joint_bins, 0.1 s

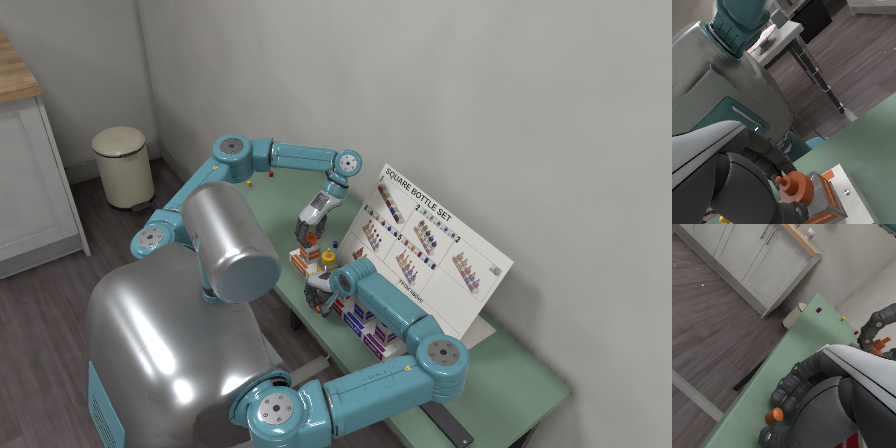R joints 107 21 -96 111 91 -47 0, 407 62 19, 0 0 -100, 0 100 0, 25, tips 15 27 124, 24 67 125, 6 66 125. L joints 118 33 -99 78 134 -111 -120, 478 204 102, 0 -1 -100, 98 18 0, 24, tips 15 -27 124, 24 -68 125, 7 -64 125. Torso joints 196. Base. Camera -148 -657 1092, 47 58 -66, 81 -59 6

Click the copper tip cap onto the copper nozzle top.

128 128 128 128 128 128 128 61 128 130 128 128 126 128 128 126 128 128 128 128 128 128 128 128 23 129 134 131 128 125 129 129 125 129 128 128 128 128
